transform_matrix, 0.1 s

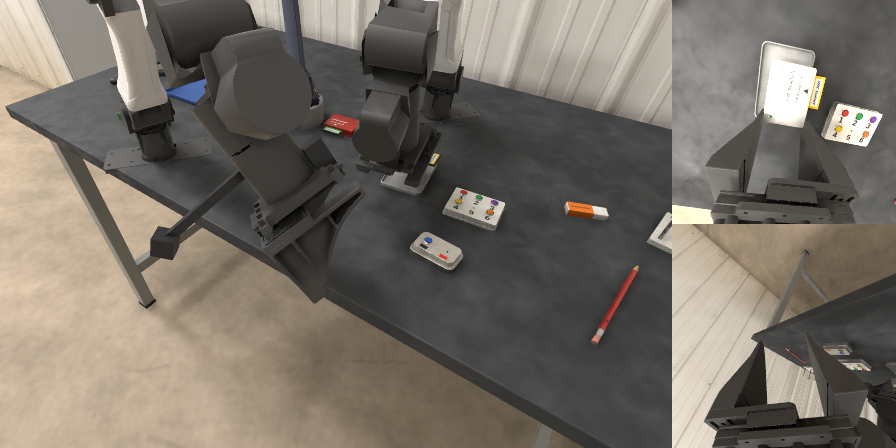R 545 -105 117, 38 47 -80, -91 1 -42, 55. L 292 126 58, -18 20 -96, 69 72 2, 49. Camera 804 -150 442, -70 20 -68, 27 96 0
right matrix: 0.192 -0.906 0.378 0.545 -0.884 0.008 0.468 -0.105 -0.427 -0.424 -0.799 0.117; gripper: 0.055
left matrix: -0.696 0.695 -0.182 0.292 0.666 0.719 0.197 0.126 0.268 0.016 -0.963 0.058; gripper: 0.049

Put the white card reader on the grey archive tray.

left matrix: -0.691 0.690 -0.217 0.291 0.653 0.724 0.222 0.125 0.310 0.012 -0.951 0.046; gripper: 0.039
